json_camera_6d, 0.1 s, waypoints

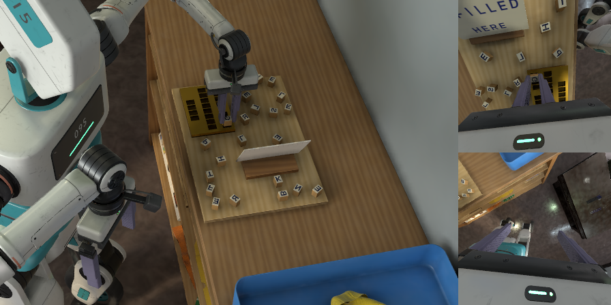R -220 185 1366, -7 62 78, -37 71 -60, 128. L -4 -95 1930, -7 62 78, -97 14 -20, 21. Base. Camera 1507, 7 -62 -78
{"right": {"position": [-0.220, 0.185, 1.366], "rotation": [0.928, 0.325, -0.180, -0.366, 0.714, -0.598], "gripper": 0.128}, "left": {"position": [-0.004, -0.095, 1.930], "rotation": [0.229, 0.771, -0.594, -0.971, 0.138, -0.195], "gripper": 0.021}, "base": [0.000, 0.000, 0.000]}

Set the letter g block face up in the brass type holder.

{"right": {"position": [-0.220, 0.185, 1.366], "rotation": [0.928, 0.325, -0.180, -0.366, 0.714, -0.597], "gripper": 0.128}, "left": {"position": [-0.005, -0.092, 1.933], "rotation": [0.230, 0.770, -0.595, -0.971, 0.139, -0.195], "gripper": 0.000}, "base": [0.000, 0.000, 0.000]}
